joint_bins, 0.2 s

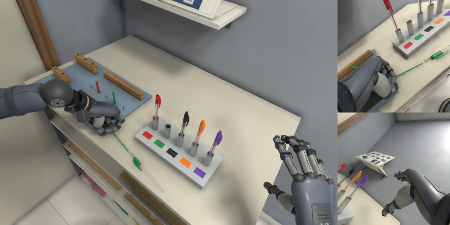R joints 11 61 -38 94 25 38 30, 541 -253 181, 67 61 -42, 31 28 91, 96, tips 15 -12 123, 21 106 124, 4 106 125, -13 107 122, -28 104 102. L joints 2 37 -26 111 29 -55 26, 456 187 2, -4 -18 -98, -98 20 0, 0, tips 17 -38 106, 19 -51 108, 7 -44 67, -10 -42 60, -21 -41 54. Torso joints 816. Base. Camera 214 -182 553, 58 38 -72, 61 -79 8

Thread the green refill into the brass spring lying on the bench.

128 128 128 128 128 128 128 255 128 128 128 128 128 128 128 128 128 128 128 128 128 128 128 128 128 128 129 128 127 128 0 128 128 128 128 128 128 128 128 128 128 128 128 128 128 128 128 128 128 128
